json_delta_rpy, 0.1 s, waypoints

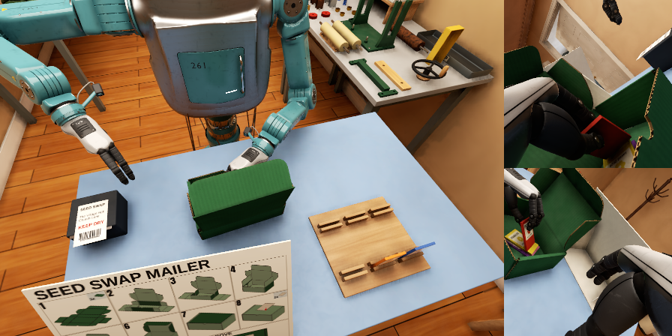R 453 -260 182, 17 12 -98, 80 56 21, 91, tips 15 -6 124, 21 99 125, 4 100 126. L 509 2 80, 41 -43 -80, -56 57 -60, 1, tips 16 -38 124, 22 -54 125, 5 -54 125. Base. Camera 844 7 667, -56 9 -82, 16 99 0

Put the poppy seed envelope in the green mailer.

{"right": {"position": {"x": 0.4, "y": 0.6, "z": 0.1}, "rotation": {"roll": -0.3, "pitch": 0.0, "yaw": 0.3}, "grip": 0.94, "thumb": {"thumb_x": 0.2, "thumb_y": 0.5, "thumb_z": -0.2}, "index": {"index_x": 0.0, "index_y": 0.1, "index_z": 0.0}, "middle": {"middle_x": 0.7, "middle_y": -0.6, "middle_z": -0.3}}, "left": {"position": {"x": -1.4, "y": 1.4, "z": -9.0}, "rotation": {"roll": 5.9, "pitch": 6.0, "yaw": 0.3}, "grip": 0.05, "thumb": {"thumb_x": -0.1, "thumb_y": 2.4, "thumb_z": 0.1}, "index": {"index_x": 0.1, "index_y": -2.1, "index_z": -0.1}, "middle": {"middle_x": 0.0, "middle_y": -2.4, "middle_z": 0.0}}, "base": {"forward": 0.0, "left": 0.1, "turn_left": 0.0}}
